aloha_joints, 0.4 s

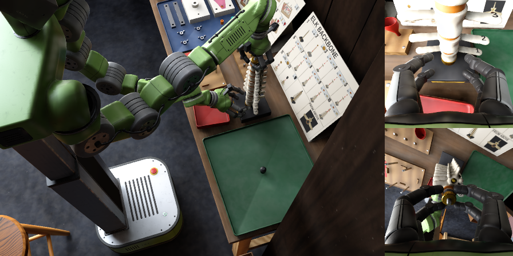R joints -23 54 40 10 47 -131 137, 636 43 1130, 0 0 -100, 41 -91 0, 16, tips 19 -16 131, 18 16 130, -18 16 130, -18 -15 131. L joints -26 -14 35 64 135 46 -59, 602 42 879, 81 0 -59, 0 -100 0, 60, tips 18 38 147, 18 -38 147, -18 -38 146, -18 38 147. Torso joints 808. Base. Camera 270 -706 2196, 7 47 -88, 96 -28 -7
[-0.452, -0.238, 0.608, 1.123, 2.350, 0.806, -1.034, 0.47, 0.018, 0.038, 0.147, 0.018, -0.038, 0.147, -0.018, -0.038, 0.146, -0.018, 0.038, 0.147, -0.407, 0.943, 0.694, 0.178, 0.826, -2.283, 2.386, 0.12, 0.019, -0.016, 0.131, 0.018, 0.016, 0.130, -0.018, 0.016, 0.130, -0.018, -0.015, 0.131, 0.808, 0.000, 0.000, 0.000]

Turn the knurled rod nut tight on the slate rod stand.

[-0.447, -0.226, 0.603, 1.079, 2.351, 0.779, -1.014, 0.48, 0.018, 0.038, 0.147, 0.018, -0.038, 0.147, -0.018, -0.037, 0.147, -0.018, 0.046, 0.148, -0.405, 0.943, 0.567, 0.372, 0.906, -2.396, 1.522, 0.12, 0.019, -0.016, 0.131, 0.018, 0.015, 0.130, -0.018, 0.015, 0.131, -0.018, -0.016, 0.131, 0.807, 0.000, 0.000, 0.000]
